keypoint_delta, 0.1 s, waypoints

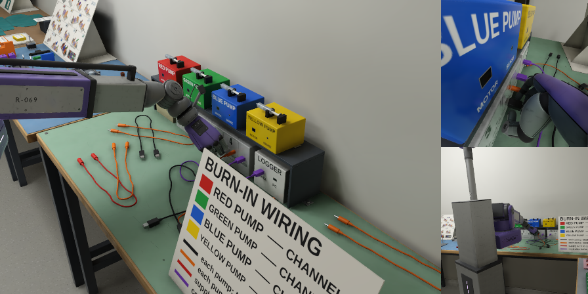R -3 679 1124, 37 86 34, 56 8 -82, 8, tips 17 28 104, 18 67 105, 6 36 87, -8 32 78, -18 32 70. Base. Camera 1530, 0 51 86, 100 1 0

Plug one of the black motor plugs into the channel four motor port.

R496502496497500504503500496t500500500i499502501m500500500r500499499l500500501 B500500500
